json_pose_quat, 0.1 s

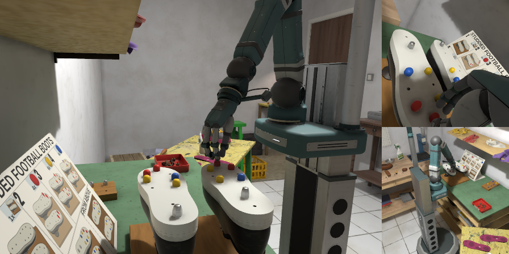R 407 252 213, 0 0 -100, 83 56 0, 16, tips 15 31 124, 24 62 125, 7 63 125. Base. Camera 638 882 409, -24 -95 -19, -97 24 1
{"arm": {"position": [0.407, 0.252, 0.213], "rotation": [0.000, -0.471, -0.882, -0.001], "gripper": 0.016, "thumb": [0.015, 0.031, 0.124], "index": [0.024, 0.062, 0.125], "middle": [0.007, 0.063, 0.125]}, "base": [0.000, 0.000, 0.000]}

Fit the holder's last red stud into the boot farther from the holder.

{"arm": {"gripper": 0.008, "thumb": [0.015, 0.036, 0.124], "index": [0.024, 0.057, 0.125], "middle": [0.007, 0.057, 0.125]}}
